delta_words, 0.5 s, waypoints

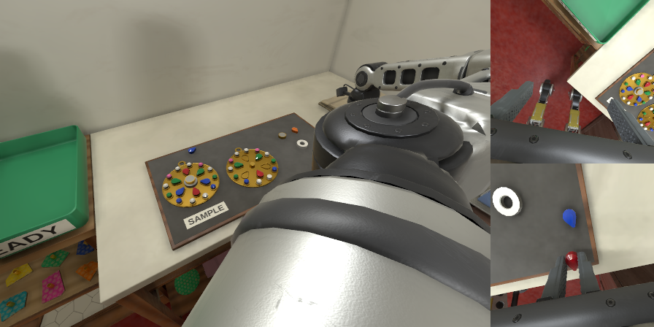R 304 415 499, 0 100 0, 88 0 48, 17. L -359 163 141, 0 100 0, 50 0 87, 110. Base. Head -60 45. Camera 1252, 0 71 71, 100 0 0

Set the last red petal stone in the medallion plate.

R left 191 up 9 near 11 ccw 1 close 17 L right 0 B500500500 E500500
